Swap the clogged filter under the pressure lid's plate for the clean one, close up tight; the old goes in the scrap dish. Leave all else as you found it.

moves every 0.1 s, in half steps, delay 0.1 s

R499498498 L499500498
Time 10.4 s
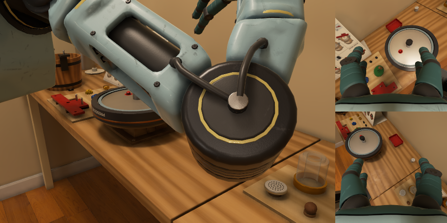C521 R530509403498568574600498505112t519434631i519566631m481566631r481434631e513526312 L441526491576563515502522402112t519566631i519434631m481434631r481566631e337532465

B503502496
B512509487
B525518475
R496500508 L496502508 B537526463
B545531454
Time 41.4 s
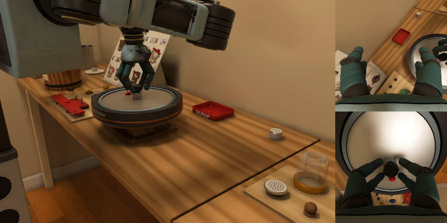C521 R474563475500600500411500454031t519476631i519524631m481523631r481477631e522514415 L478526525577563493473522406112t519566631i519434631m481434631r481566631e370532530

R500500497500640500500
R500500497500632500500
R500500497500596500500
hold
hold
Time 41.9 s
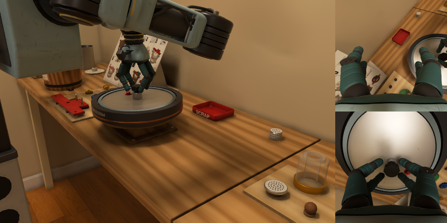C521 R474563475500600500413500549031t519476631i519524631m481523631r481477631e520519415 L478526525577563493473522406112t519566631i519434631m481434631r481566631e370532530

hold
hold
R498500499501496498500t500504500i500495500m500495500r500505500
R500500500501492498500
R498498499500490500500t500504500r500505500
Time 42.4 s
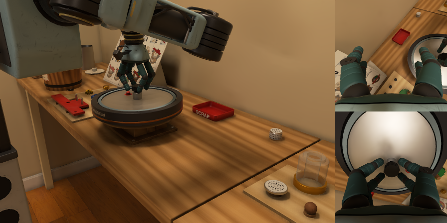C521 R474563475500600500414500552027t519478631i519521631m481521631r481479631e520519415 L478526525577563493473522406112t519566631i519434631m481434631r481566631e370532530

R500498497502486501500t500504500i500495500m500495500r500505500
R500498497502472501500t500504500r500505500
R500500497500452500500t500504500i500496500m500495500r500505500
R500500497500420500500t500504500i500495500m500501500r500501500
R500500497500390500500t500504500i500500501m500501500
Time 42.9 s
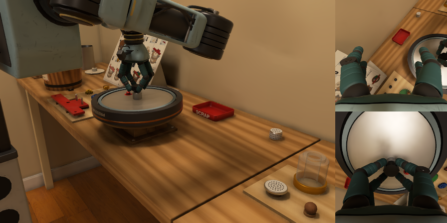C521 R474563475500600500406500534016t519484631i519516631m481516631r481484631e521518415 L478526525577563493473522406112t519566631i519434631m481434631r481566631e370532530

R501500496500368500500t500502499i500495498m500494498r500507498
R500498497500360500500t500507497i500486494m500483494r500517493
R500498497500358500500t500512494i500477488m500476489r500525488
R500498497501358498500t500513494i500477488m500476488r500526487
R500498497501356498500i500479490
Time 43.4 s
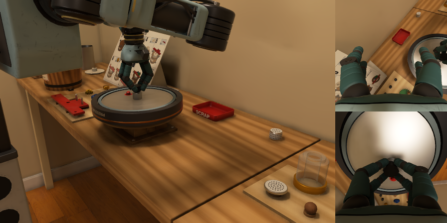C521 R474563475500600500423500436008t519488629i519513630m481513630r481485631e522513415 L478526525577563493473522406112t519566631i519434631m481434631r481566631e370532530

R500496497501356498500t499511495m500478489
R500496497500356500500r500524488
R501496496500356500500r500525487
R501496496500358500500
R500496497501358498500
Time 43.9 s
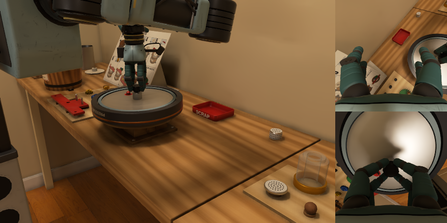C521 R474563475500600500504500400008t519488629i519512630m481513630r481485631e523510416 L478526525577563493473522406112t519566631i519434631m481434631r481566631e370532530

R499494494501358498500
R499494494501356498500
R499494494501356498500
R499492494500356500500
R499492494500356500500
